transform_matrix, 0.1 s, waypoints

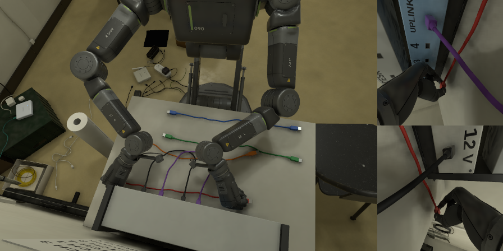R 627 -302 812, 1 -70 -71, 100 1 0, 2, tips 15 33 124, 16 57 125, 7 44 67, -10 40 59, -21 39 53. L 626 176 813, 0 70 -71, -100 -1 0, 2, tips 15 -34 124, 16 -58 125, 7 -44 68, -10 -40 60, -21 -39 54. Camera 756 89 1653, -41 -15 -90, -17 98 -9
right matrix: -0.006 1.000 0.005 0.627 0.713 0.008 -0.702 -0.302 -0.702 -0.001 -0.713 0.812; gripper: 0.002; thumb: 0.015 0.033 0.124; index: 0.016 0.057 0.125; middle: 0.007 0.044 0.067; ring: -0.010 0.040 0.059; little: -0.021 0.039 0.053
left matrix: 0.010 -1.000 -0.004 0.626 -0.710 -0.010 0.704 0.176 -0.704 -0.004 -0.710 0.813; gripper: 0.002; thumb: 0.015 -0.034 0.124; index: 0.016 -0.058 0.125; middle: 0.007 -0.044 0.068; ring: -0.010 -0.040 0.060; little: -0.021 -0.039 0.054

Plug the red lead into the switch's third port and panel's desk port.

right matrix: -0.033 0.999 0.025 0.540 0.754 0.041 -0.656 -0.298 -0.657 -0.003 -0.754 0.832; gripper: 0.000; thumb: 0.017 0.048 0.120; index: 0.018 0.043 0.120; middle: 0.007 0.045 0.063; ring: -0.010 0.041 0.058; little: -0.021 0.040 0.052
left matrix: -0.026 -0.999 0.023 0.545 -0.760 0.035 0.649 0.182 -0.649 -0.001 -0.761 0.835; gripper: 0.000; thumb: 0.016 -0.048 0.119; index: 0.018 -0.044 0.120; middle: 0.007 -0.044 0.063; ring: -0.010 -0.041 0.057; little: -0.021 -0.041 0.051
